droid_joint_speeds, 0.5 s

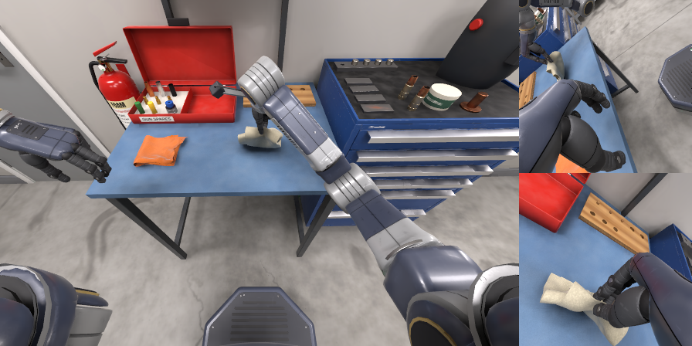R joints -3 66 -42 80 12 -105 49, 585 -6 959, 5 -1 -100, 99 -14 5, 0, tips 15 35 126, 23 48 125, 5 49 125, -10 43 56, -22 42 51. L joints 86 91 -69 83 127 -105 -76, 363 392 1000, 0 0 -100, -8 100 0, 65, tips 15 -7 124, 24 -86 125, 7 -87 125, -10 -41 66, -21 -39 59. Torso joints 485. Base. Head 0 52. Camera 109 2 1340, 61 0 -79, 0 -100 0

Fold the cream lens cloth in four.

[0.00, 0.12, 0.01, -0.06, 0.07, -0.04, -0.02, 1.00, 0.000, 0.000, 0.000, 0.000, 0.000, 0.000, 0.000, 0.000, 0.000, 0.000, 0.000, 0.000, 0.000, 0.000, 0.000, 0.00, 0.00, 0.00, 0.00, 0.00, 0.00, 0.00, 0.33, 0.000, 0.000, 0.000, 0.000, 0.000, 0.000, 0.000, 0.000, 0.000, 0.000, 0.000, 0.000, 0.000, 0.000, 0.000, -0.002, 0.000, 0.000, 0.000, 0.00, 0.00]
